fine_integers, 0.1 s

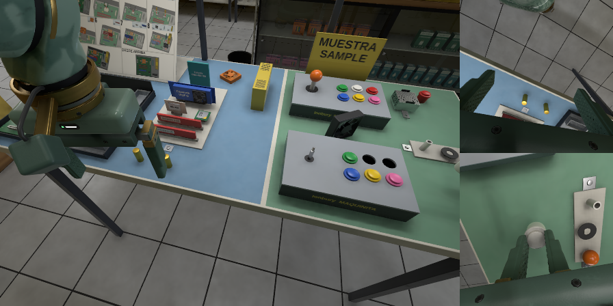R 444 -504 104, 1 0 -100, 99 -17 1, 23. L 350 160 202, 0 0 -100, 0 100 0, 110. Base. Camera 165 0 463, 63 0 -77, 0 -100 0
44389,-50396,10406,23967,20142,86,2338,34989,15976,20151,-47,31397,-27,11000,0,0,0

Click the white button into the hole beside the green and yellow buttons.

45429,-45578,11147,24013,20163,160,1239,34958,15992,20162,-45,31389,-35,11000,-1,-10,-2
